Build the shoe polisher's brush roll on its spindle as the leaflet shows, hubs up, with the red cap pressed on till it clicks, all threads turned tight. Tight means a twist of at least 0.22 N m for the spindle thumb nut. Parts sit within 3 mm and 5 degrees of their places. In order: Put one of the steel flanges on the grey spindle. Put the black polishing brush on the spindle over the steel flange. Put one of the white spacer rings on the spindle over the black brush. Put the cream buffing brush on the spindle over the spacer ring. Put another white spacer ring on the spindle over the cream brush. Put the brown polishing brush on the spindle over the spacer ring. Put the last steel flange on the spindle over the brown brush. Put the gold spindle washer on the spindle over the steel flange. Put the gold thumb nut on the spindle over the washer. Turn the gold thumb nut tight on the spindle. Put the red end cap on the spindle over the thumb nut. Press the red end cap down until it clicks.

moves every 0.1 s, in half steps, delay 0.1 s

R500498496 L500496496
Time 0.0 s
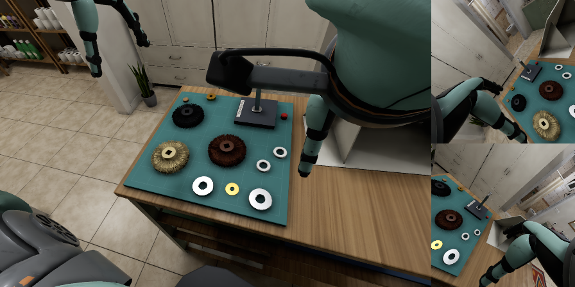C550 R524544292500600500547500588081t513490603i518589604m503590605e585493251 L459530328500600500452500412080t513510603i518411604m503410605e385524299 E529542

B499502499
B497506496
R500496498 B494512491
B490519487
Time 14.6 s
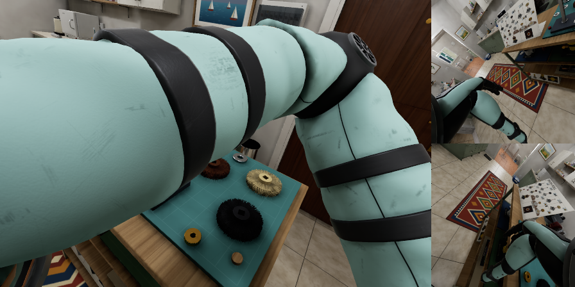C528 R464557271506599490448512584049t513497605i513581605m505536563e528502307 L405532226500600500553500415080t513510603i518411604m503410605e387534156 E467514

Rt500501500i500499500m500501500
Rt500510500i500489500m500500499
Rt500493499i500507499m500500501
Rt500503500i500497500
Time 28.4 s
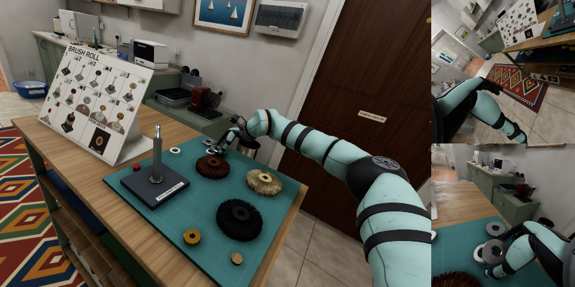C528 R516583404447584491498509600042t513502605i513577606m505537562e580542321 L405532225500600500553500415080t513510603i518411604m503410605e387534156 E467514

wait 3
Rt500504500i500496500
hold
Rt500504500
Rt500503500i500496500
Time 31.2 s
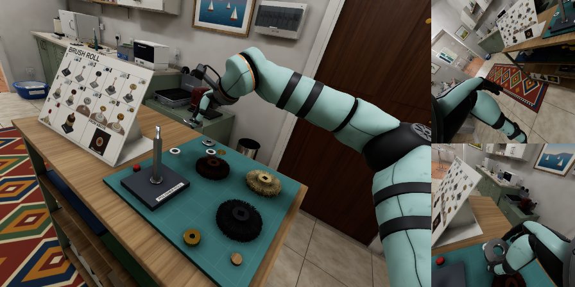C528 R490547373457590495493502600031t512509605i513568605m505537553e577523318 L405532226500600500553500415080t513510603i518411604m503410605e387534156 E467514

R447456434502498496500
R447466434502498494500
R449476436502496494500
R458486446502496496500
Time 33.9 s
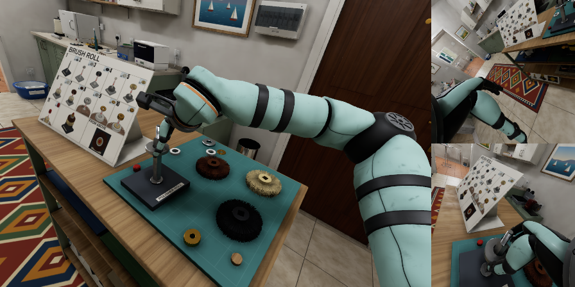C528 R474560351463593496489500599031t512509605i513568605m505537553e568522320 L405532226500600500553500415080t513510603i518411604m503410605e387534156 E467514

R502570498
R502566498
R502558498
R502540498
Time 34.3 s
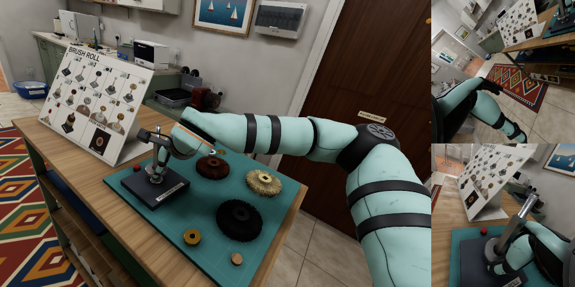C528 R474575351463593496489500599031t512509605i513568605m505537553e568528322 L405532226500600500553500415080t513510603i518411604m503410605e387534156 E467514

R504522498
R504508498
hold
hold
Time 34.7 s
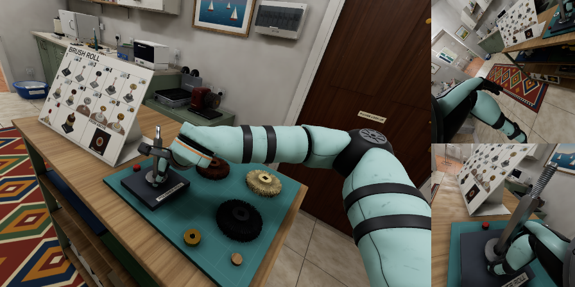C528 R474580351462593496489500599031t512509605i513568605m505537553e568530323 L405532226500600500553500415080t513510603i518411604m503410605e387534156 E467514

hold
Rt501511499i501490499
Rt500501500i500500501
Rt500499500i500501500
Rt500498500i500501500
Rt500498500i500501500
Rt500498500i500502500
Rt500493500i500507500m500500503
Rt500494500m500500505
Rt500496500m500499506
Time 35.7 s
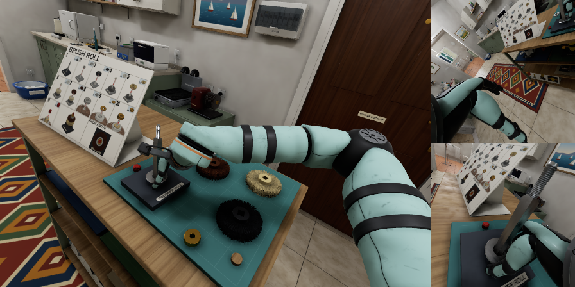C528 R474580351463593496489500599041t513503605i513575606m505537555e568530323 L405532226500600500553500415080t513510603i518411604m503410605e387534156 E467514

Rm500500505
R504490498m500500504
R510478498
R528472493500496500500m500500502
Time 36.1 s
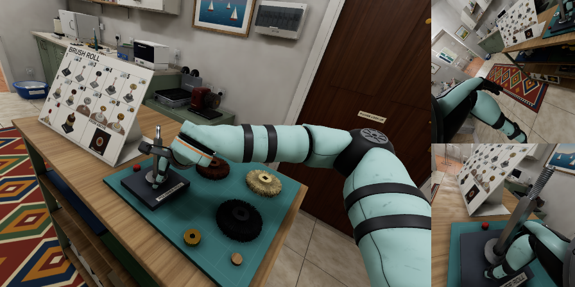C528 R475579351463593496489500599044t513500605i513578606m505536561e568530323 L405532226500600500553500415080t513510603i518411604m503410605e387534156 E467514

R551474482500488500500
R575480473500484500500
R593486468500478500500
R601492466500474500500
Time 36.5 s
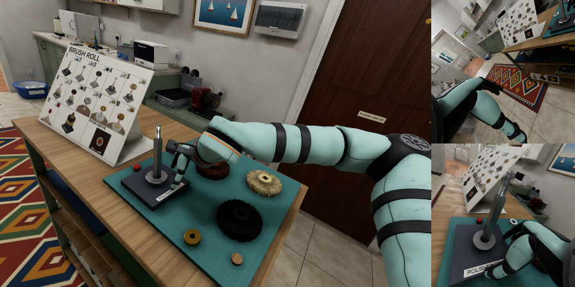C528 R487575347463593493480499598044t513500605i513578606m505536562e580528319 L405532226500600500553500415080t513510603i518411604m503410605e387534156 E467514

R602494463500472500500
R600496462498470498500
R600494460498470498500
R596494462498470500500
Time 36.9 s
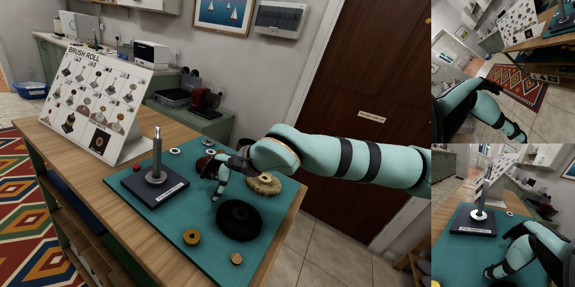C528 R509574340466593486460499592044t513500605i513578606m505536562e602528303 L405532226500600500553500415080t513510603i518411604m503410605e387534156 E467514

R590492464498470500500e556508413
R575494469498474500500
R551496478498482500500
R529496487498488498500
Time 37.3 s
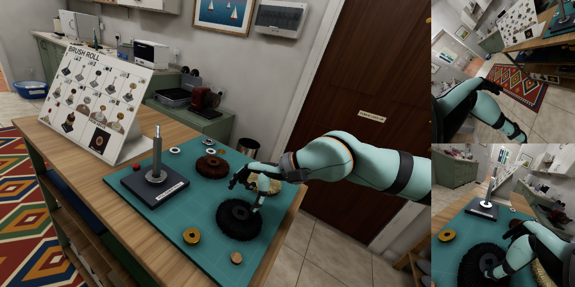C528 R527573333468593479443499582044t513500605i513578606m505536562e616529284 L405532226500600500553500415080t513510603i518411604m503410605e387534156 E467514

R514496493
R504498498
R500498500500500500500
hold
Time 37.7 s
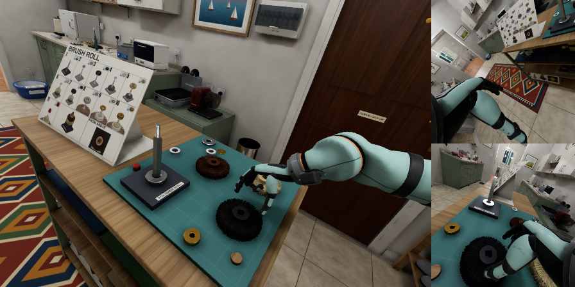C528 R530573332470593477440500580044t513500605i513578606m505536562e618530281 L405532226500600500553500415080t513510603i518411604m503410605e387534156 E467514

hold
R498508494t500504500i500497500
R494522490
R490528490t500504500i500497500
R490526490t500504500i500497500
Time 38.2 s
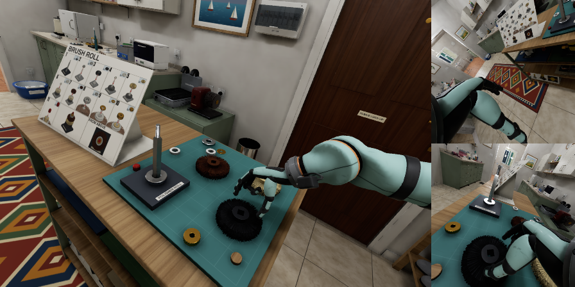C528 R529575332470593478440500580041t513503605i513576606m505536562e617529281 L405532226500600500553500415080t513510603i518411604m503410605e387534156 E467514

R494520492i500497500
R496512494t500503500i500497500
R498504496t501500500i500500499
Rt500506500i500494500m500500499
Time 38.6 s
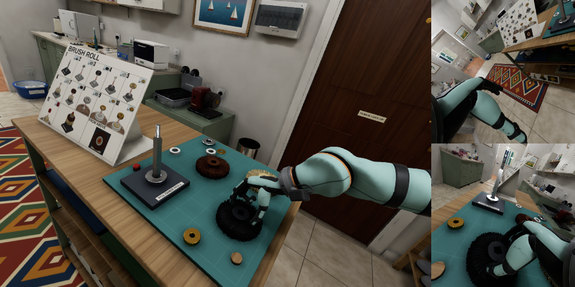C528 R527581330470593478440500580035t513507605i513573606m505536562e617529283 L405532226500600500553500415080t513510603i518411604m503410605e387534156 E467514

Rt500500499i500499500m500501500
Rt500508500i500492500m500500499
Rt500501500i500498500m500500501
Rt500504500i500495500
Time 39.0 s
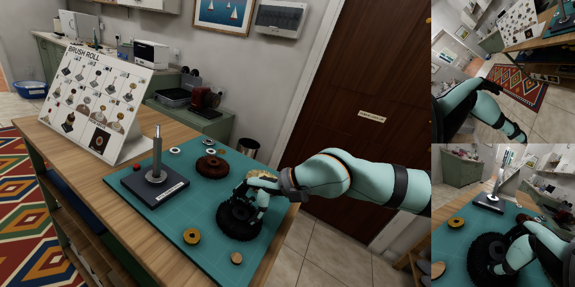C528 R527581330470593478440500580031t513510604i513569606m505537562e617529283 L405532226500600500553500415080t513510603i518411604m503410605e387534156 E467514

Rt500504500i500495500
hold
Rt500504500i500499500
R502498498i500496499m500500499
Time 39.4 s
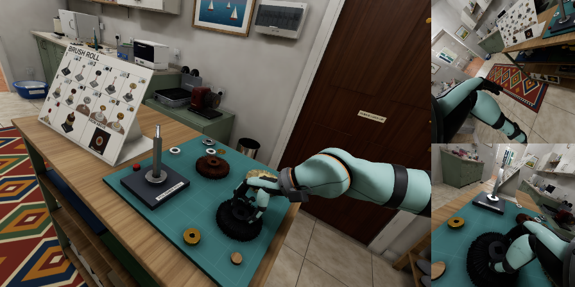C528 R527581330470593478440500580023t513515605i513564605m505537563e617529283 L405532226500600500553500415080t513510603i518411604m503410605e387534156 E467514

Rt500510499i501488498m500500498
Rt501517497i502481496m500500497
R500496498t501519496i502481495m500500497
R496484500t501520495i502480495m500500497
R488470503500502500500m500500497
R470454505500504500500
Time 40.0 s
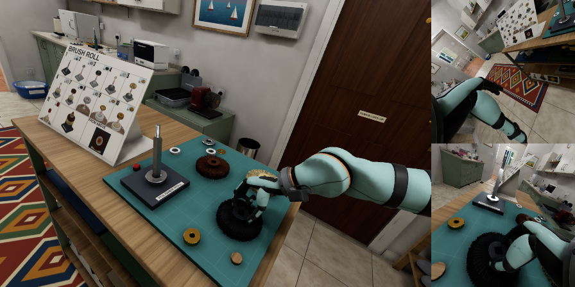C528 R527580330470593477440500580021t513515605i513562605m505537559e617529283 L405532226500600500553500415080t513510603i518411604m503410605e387534156 E467514

R454440510500504500500m500500497
R445428514502506500500
R443422517500510500500
R447418520500512502500m500500498
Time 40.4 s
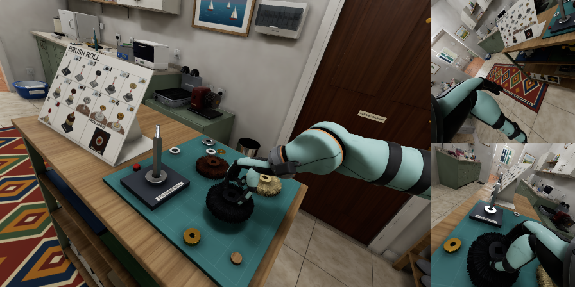C528 R518568333470593479443500582021t513516604i512562605m505537556e612528291 L405532226500600500553500415080t513510603i518411604m503410605e387534156 E467514

R449416522502512502500
R449416524502512500500
R447418526500512500500m500501499e440476553
R443424529500514502500e434470547
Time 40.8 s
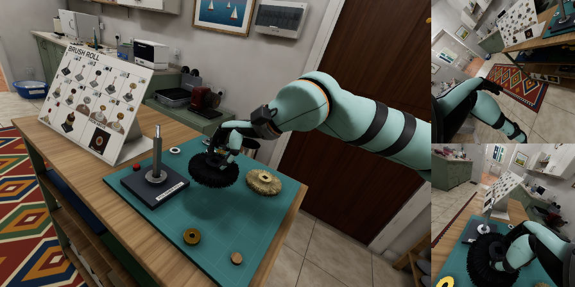C528 R506550338468593481451500587021t513516604i512562605m505537554e601525303 L405532226500600500553500415080t513510603i518411604m503410605e387534156 E467514

R439430531502514502500
R431442535502516500500
R425454535502516500500
R423474531502514502500
